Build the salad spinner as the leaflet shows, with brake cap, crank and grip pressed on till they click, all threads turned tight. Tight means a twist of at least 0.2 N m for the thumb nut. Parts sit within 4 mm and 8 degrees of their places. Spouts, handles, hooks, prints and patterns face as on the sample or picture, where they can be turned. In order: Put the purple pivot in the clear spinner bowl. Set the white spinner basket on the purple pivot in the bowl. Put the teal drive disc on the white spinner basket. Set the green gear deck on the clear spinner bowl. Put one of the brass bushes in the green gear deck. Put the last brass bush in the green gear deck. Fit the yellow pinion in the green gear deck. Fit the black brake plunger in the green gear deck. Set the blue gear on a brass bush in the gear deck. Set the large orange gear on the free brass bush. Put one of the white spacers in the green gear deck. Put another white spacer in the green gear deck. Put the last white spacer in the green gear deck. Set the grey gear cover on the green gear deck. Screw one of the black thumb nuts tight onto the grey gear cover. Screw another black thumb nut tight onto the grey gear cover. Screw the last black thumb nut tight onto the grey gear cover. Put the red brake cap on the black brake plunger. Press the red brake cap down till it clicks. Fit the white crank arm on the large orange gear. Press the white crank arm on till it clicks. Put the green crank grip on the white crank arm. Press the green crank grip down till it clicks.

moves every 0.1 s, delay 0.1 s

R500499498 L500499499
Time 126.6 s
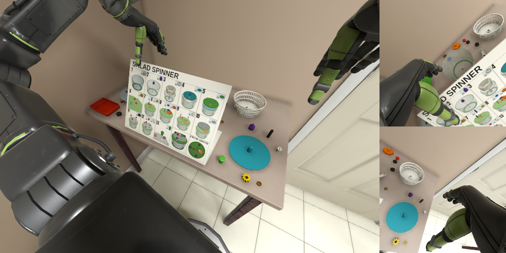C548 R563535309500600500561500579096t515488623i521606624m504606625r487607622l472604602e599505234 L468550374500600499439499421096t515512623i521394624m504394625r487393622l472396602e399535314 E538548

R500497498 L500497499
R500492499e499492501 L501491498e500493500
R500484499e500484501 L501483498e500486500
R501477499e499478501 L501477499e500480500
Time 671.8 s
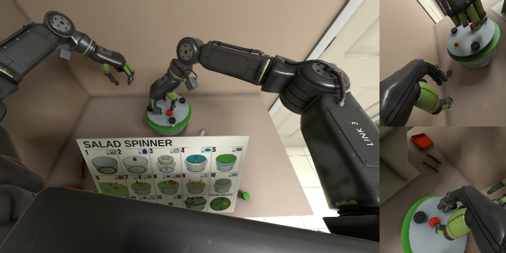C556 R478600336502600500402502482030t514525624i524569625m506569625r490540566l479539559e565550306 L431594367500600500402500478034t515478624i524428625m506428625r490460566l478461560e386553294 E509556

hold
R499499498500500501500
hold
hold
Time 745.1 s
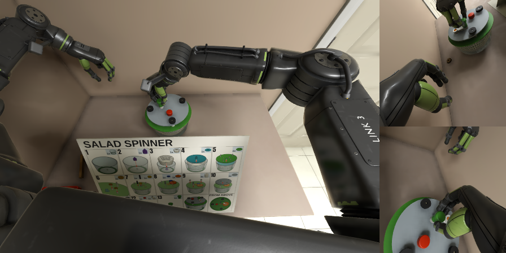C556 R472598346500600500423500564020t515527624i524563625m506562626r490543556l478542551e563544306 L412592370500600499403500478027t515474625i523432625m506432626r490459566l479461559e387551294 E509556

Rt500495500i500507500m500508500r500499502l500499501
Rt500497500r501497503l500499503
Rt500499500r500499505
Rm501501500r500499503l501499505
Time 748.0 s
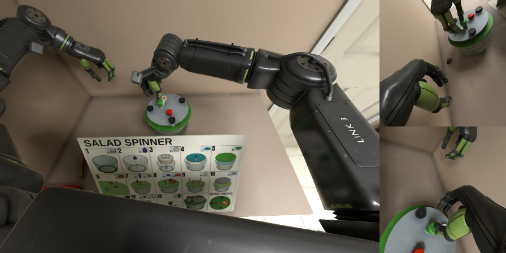C556 R466596351501600500423501564031t514524623i524570625m507570626r490540566l479539560e555547307 L412592371500600499403500478027t515474625i523432625m506432626r490459566l479461559e387551296 E509556

R502507500
R502500500
R502494499t501498501
R502493498
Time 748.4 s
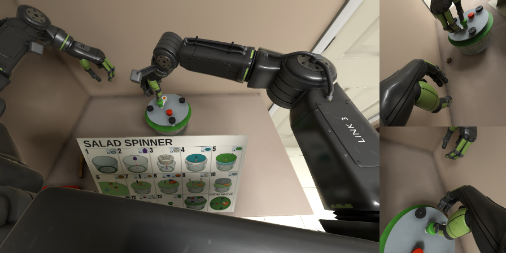C556 R467595350502600499423502564031t515524625i524570625m507570626r490540566l479539560e555546306 L412592370500600499403500478027t515474625i523432625m506432626r490459566l479461559e387551295 E509556

Rt500500499
Rt500501499
L501498498
R501498499
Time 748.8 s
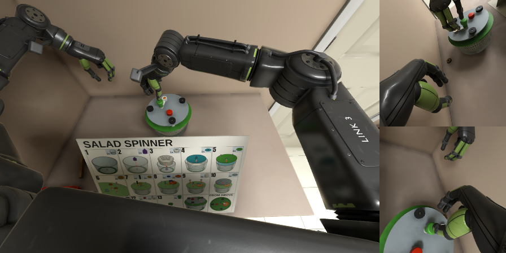C556 R467594350501600500423501564032t515523625i524570625m507570626r490540566l479539560e557545306 L412592370500600499403500478027t515474625i523432625m506432626r490459566l479461559e387551294 E509556

R503494499
R507488498500501500500
R517482495500503500500
R528479492500505500500
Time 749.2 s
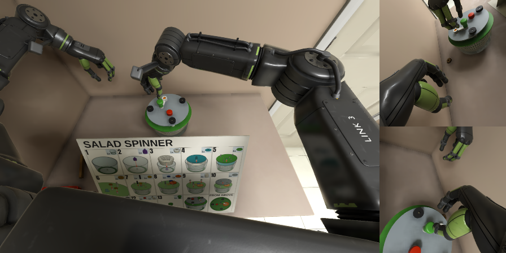C556 R468591350500600500424500565032t515524624i524570625m507570626r490540566l479539560e558544306 L412592370500600499403500478027t515474625i523432625m506432626r490459566l479461559e387551294 E509556

R541481491500506500500e537485494
R549487490500507500500
R552491489500508500500
R552493488500508500500
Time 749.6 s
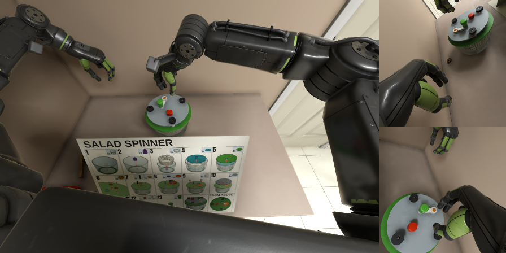C556 R484584346500600500430500571032t515524624i524570625m507570626r490540566l479539560e573539303 L412592370500600499403500478027t515474625i523432625m506432626r490459566l479461559e387551294 E509556

R551495488500508500500
R551497488499508500500e542498480
R552498489499508499500e539497478
R553500489500508499500e538498475
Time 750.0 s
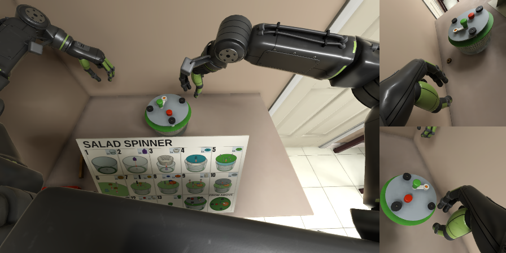C556 R506582342500600500439499579032t515524624i524570625m507570626r490540566l479539560e593538296 L412592370500600499403500478027t515474625i523432625m506432626r490459566l479461559e386551294 E509556

R552501488500508500500
R552503488500508500500
R549505489499507500500
R545507490499507500500
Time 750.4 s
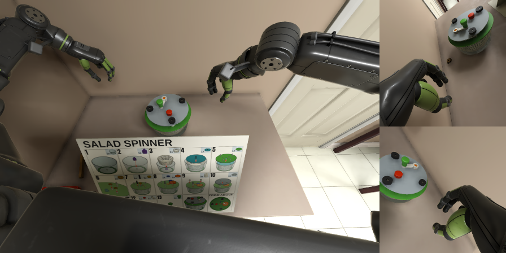C556 R528583337500600501449499586032t515524624i524570625m507570626r490540566l479539560e610539283 L412592370500600499403500478027t515474625i523432625m506432626r490459566l479461559e386551295 E509556

R534507492500505499500
R522506495500503499500
R510503497
R503500499500501500500
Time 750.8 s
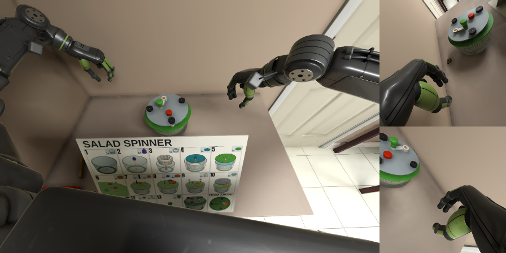C556 R542586334500600500456500590032t515524624i524570625m507570626r490540566l479539560e619542273 L411592370500600499403500478027t515474625i523432625m506432626r490459566l479461559e386551295 E509556

hold
R500499499
hold
hold
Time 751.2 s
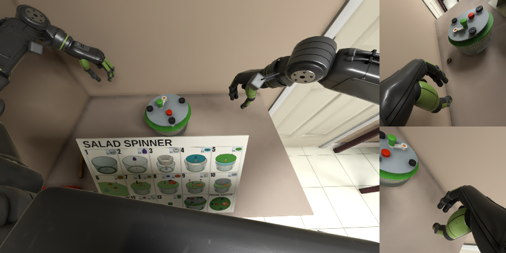C556 R543587334500600500457500590032t515524624i524570625m507570626r490540566l479539560e620542273 L412592370500600499403500478027t515474625i523432625m506432626r490459566l479461559e386551295 E509556

hold
hold
hold
hold
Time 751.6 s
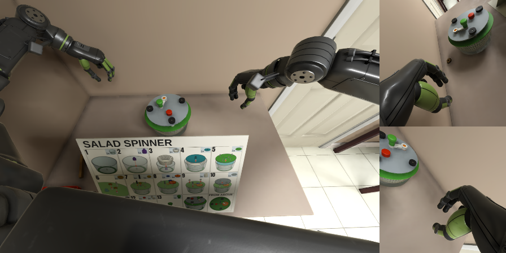C556 R543587334500600500457500590032t515524624i524570625m507570626r490540566l479539560e620542273 L412592370500600499403500478027t515474625i523432625m506432626r490459566l479461559e386551295 E509556

hold
hold
hold
hold
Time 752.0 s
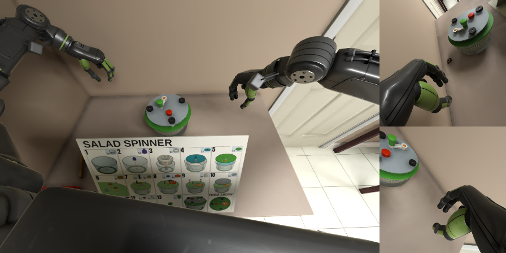C556 R543587334500600500457500590032t515524624i524570625m507570626r490540566l479539560e620542273 L412592370500600499403500478027t515474625i523432625m506432626r490459566l479461559e386551295 E509556

done
